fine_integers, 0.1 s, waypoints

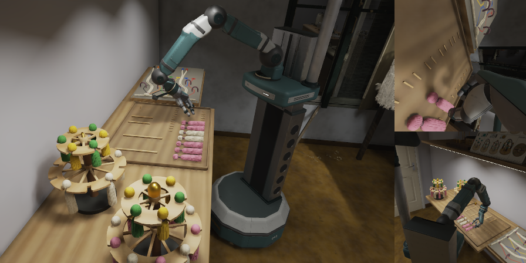R 442 -97 63, -23 67 -70, -82 -52 -23, 21, tips 15 22 125, 15 71 125, 6 44 74. Base. Camera 1049 901 658, -47 -72 -51, -85 52 6
44215,-9713,6303,-22318,10961,7321,2057,1494,2198,12471,1535,7126,12536,580,4384,7428,0,0,0

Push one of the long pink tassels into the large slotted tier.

43878,-8340,4803,-22368,10719,7275,2084,1505,2127,12474,1526,7136,12535,569,4401,7458,-12,0,2
